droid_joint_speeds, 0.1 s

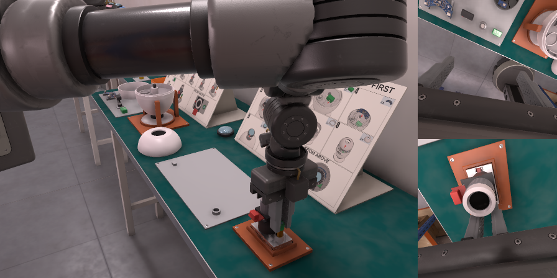R joints 102 53 -123 109 -66 -1 66, 466 -392 885, 0 -1 -100, 98 -20 0, 14. L joints -51 132 41 88 -72 25 124, 529 482 1053, 0 0 -100, 0 -100 0, 110. Torso joints 747. Camera 47 -710 1315, 56 70 -45, 78 -63 -2

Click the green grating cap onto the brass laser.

[-0.03, 0.00, 0.00, -0.01, 0.02, -0.01, -0.01, 1.00, 0.00, 0.00, 0.00, 0.00, 0.00, 0.00, 0.00, 0.00, -0.001]
